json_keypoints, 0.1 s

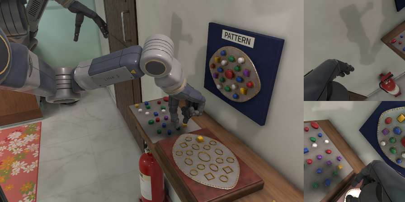R 489 -138 71, -7 -2 -100, 94 33 -7, 9, tips 15 30 124, 15 64 125, 7 43 74, -10 41 66, -21 39 60. L 334 341 232, 0 0 -100, -100 0 0, 96, tips 15 12 123, 21 -106 124, 4 -106 125, -13 -107 122, -28 -104 102. Base. Camera 228 -611 424, 31 83 -47, 93 -37 -4
{"right": {"points": [497.1, -135.9, 190.4, 475.3, -142.6, 71.7, 502.4, -133.0, 69.7], "thumb": [15.0, 29.9, 124.3], "index": [15.2, 64.3, 125.1], "middle": [6.5, 43.1, 74.0], "ring": [-9.5, 40.5, 65.9], "little": [-21.5, 38.8, 59.7]}, "left": {"points": [333.9, 340.3, 352.1, 275.7, 340.8, 232.2, 391.7, 340.8, 232.0], "thumb": [15.0, 12.0, 123.1], "index": [21.1, -105.7, 124.2], "middle": [4.0, -106.2, 125.3], "ring": [-12.5, -106.9, 121.5], "little": [-28.1, -104.4, 102.2]}, "base": [0.0, 0.0, 0.000]}

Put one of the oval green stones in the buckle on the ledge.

{"right": {"points": [488.7, -116.7, 190.1, 468.6, -125.2, 71.2, 493.9, -111.4, 69.5], "thumb": [14.9, 30.0, 124.3], "index": [15.2, 63.6, 125.4], "middle": [6.2, 43.1, 73.5], "ring": [-9.5, 40.6, 66.0], "little": [-21.3, 38.8, 59.7]}, "left": {"points": [334.0, 340.7, 351.7, 275.7, 341.1, 231.9, 391.7, 341.1, 231.6]}, "base": [0.2, -0.2, 0.000]}
